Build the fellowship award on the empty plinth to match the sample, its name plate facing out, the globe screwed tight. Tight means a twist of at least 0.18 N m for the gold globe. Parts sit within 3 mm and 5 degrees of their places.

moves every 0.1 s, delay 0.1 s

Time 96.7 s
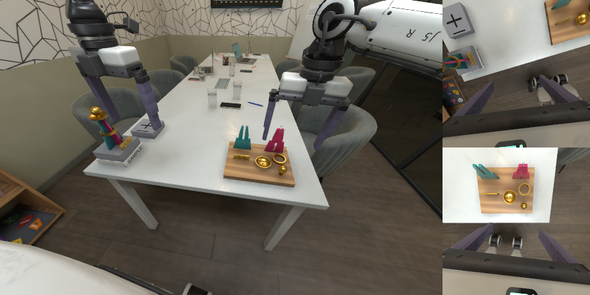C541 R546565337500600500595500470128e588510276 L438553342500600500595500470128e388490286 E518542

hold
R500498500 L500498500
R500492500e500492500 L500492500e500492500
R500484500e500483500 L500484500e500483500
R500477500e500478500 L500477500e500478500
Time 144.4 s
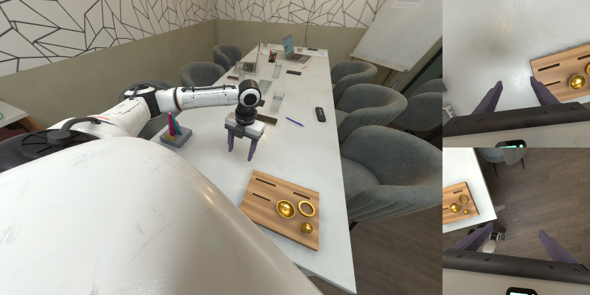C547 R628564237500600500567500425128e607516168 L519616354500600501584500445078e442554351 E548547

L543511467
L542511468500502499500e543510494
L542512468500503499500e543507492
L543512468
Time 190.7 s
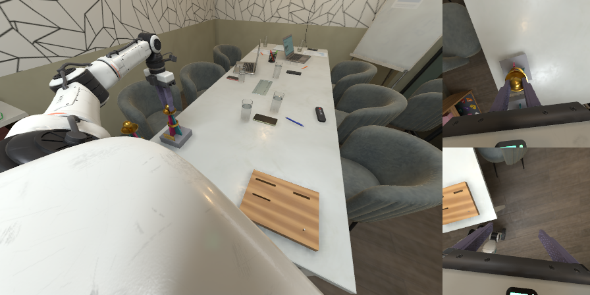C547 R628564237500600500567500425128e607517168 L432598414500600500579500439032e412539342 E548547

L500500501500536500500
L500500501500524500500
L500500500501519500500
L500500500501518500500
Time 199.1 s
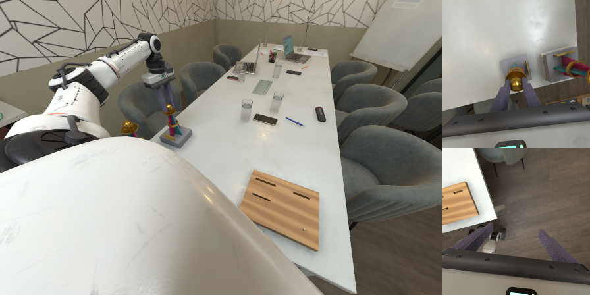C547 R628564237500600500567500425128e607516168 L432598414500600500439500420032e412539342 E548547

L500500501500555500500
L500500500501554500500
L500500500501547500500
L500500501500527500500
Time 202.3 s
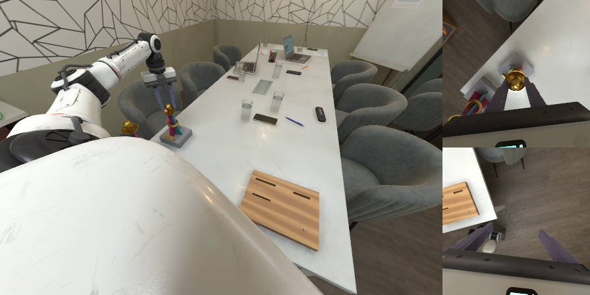C547 R628564237500600500567500425128e607516168 L432598415500600501581500559044e412540342 E548547

L500500500500445500500
L500500500500446500500e499496500
L500500500500446499500
L500499500501446499500
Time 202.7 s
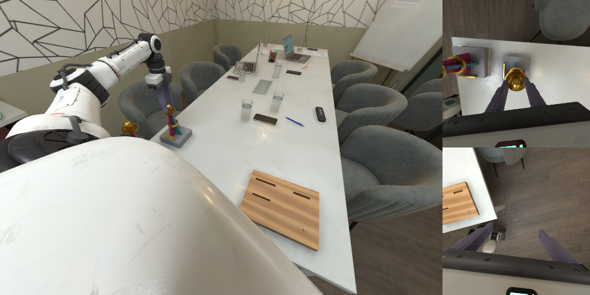C547 R628564237500600500567500425128e607516168 L432598414500600500511500599044e412540342 E548547

L500500500500446500500
L500500501500452500500
L501500501500473500500
L500500500500492500500
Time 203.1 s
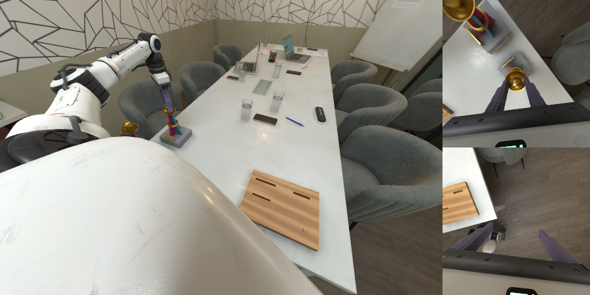C547 R628564237500600500567500425128e607516168 L432598415500600501441499581044e412540342 E548547

hold
L500500500500500500482
hold
hold
hold
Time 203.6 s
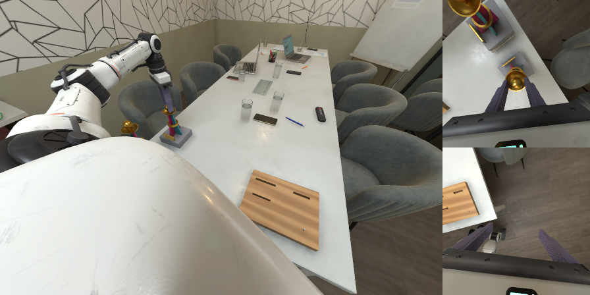C547 R628564237500600500567500425128e607516168 L432598415500600500439500579044e412540343 E548547

hold
hold
L500500500500507500494
L500500500500528500500
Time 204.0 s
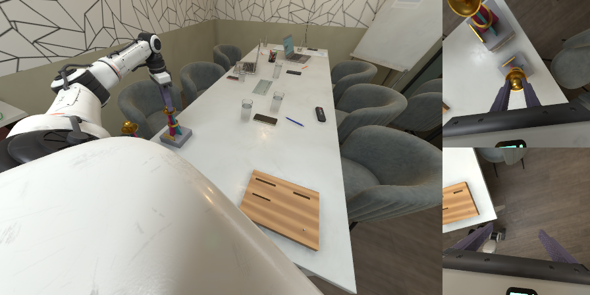C547 R628564237500600500567500425128e607516168 L432598415500600500440499580032e412540343 E548547

L500500500500547500500
L500500500500553500500
L500500500500554500500
L500500500500555500500
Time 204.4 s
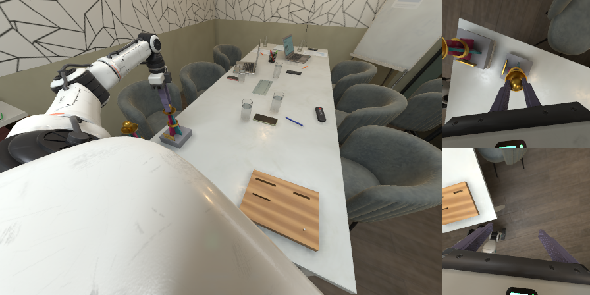C547 R628564237500600500567500425128e607516168 L432598414500600500505500600032e412540343 E548547

L500500500500554500500
L500500500500554500500
L500500500500554500500
L500500501501554500500
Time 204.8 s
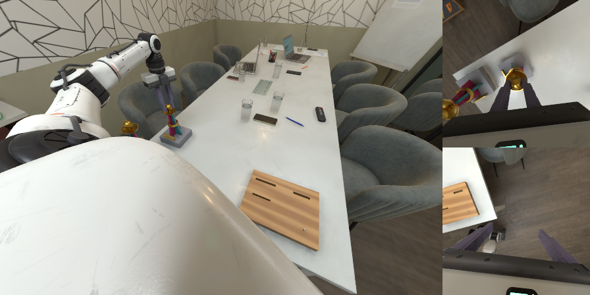C547 R628564237500600500567500425128e607516168 L432598414500600500577500564032e412540342 E548547

L500500501501555500500
L500500501500555500500
L501500501500554500500
L501500500501554500500
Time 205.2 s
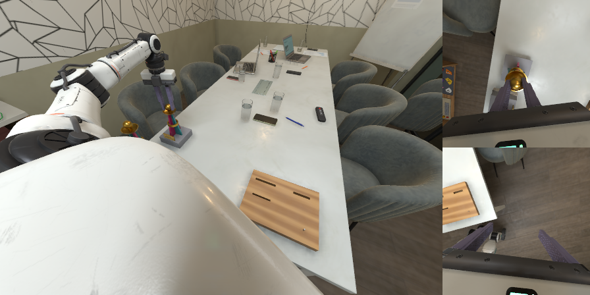C547 R628564237500600500567500425128e607516168 L432598414500600500599500486032e412540342 E548547

L501500500501555500500
L500500500500555500500
L500500501500554501500
L500500501500554501500
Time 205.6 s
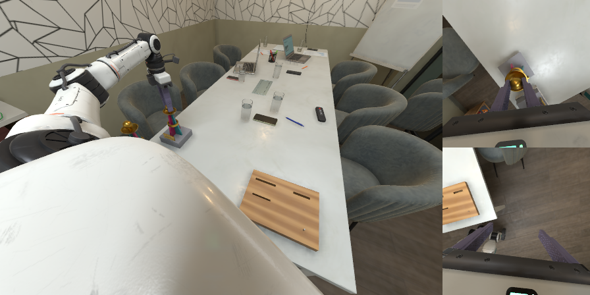C547 R628564237500600500567500425128e607516168 L432598414500600500556500417032e411540342 E548547

L500500500500554500500
L500500500501554500500
L500500500501555500500
L500500501501555500500
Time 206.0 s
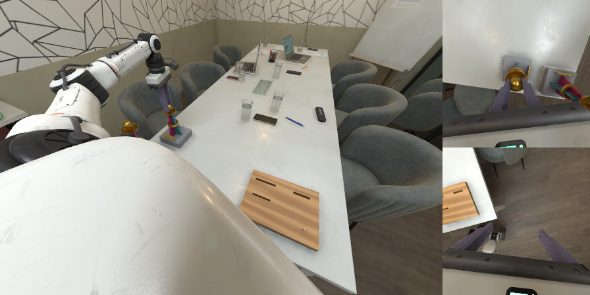C547 R628564237500600500567500425128e607516168 L432598414500600500477500403032e412540342 E548547

L500500501501554500500
L500500501501554500500
L500500501501555500500
L501501501500555500500e499496500
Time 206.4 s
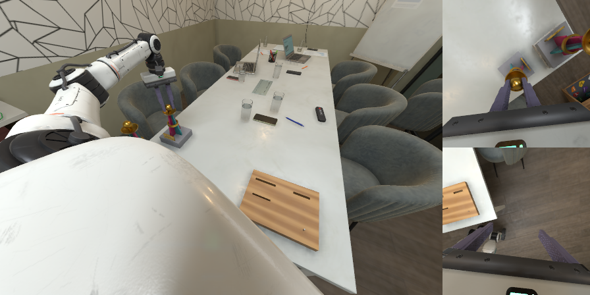C547 R628564237500600500567500425128e607516168 L432598414500600500412500452032e411540342 E548547

L501501501500547500500
L501500501500526500500
L500500500500508499500
hold
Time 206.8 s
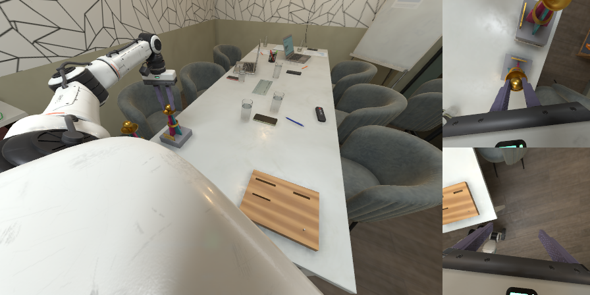C547 R628564237500600500567500425128e607516168 L432598414499600500400499504032e412539342 E548547

hold
hold
L501500500500500500512
hold
hold
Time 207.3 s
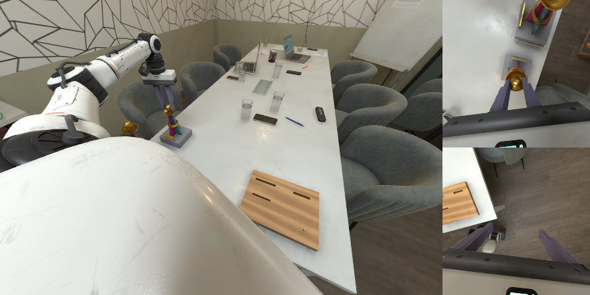C547 R628564237500600500567500425128e607516168 L432598414499600501400499505032e411539342 E548547

hold
hold
hold
L500500500500494500500
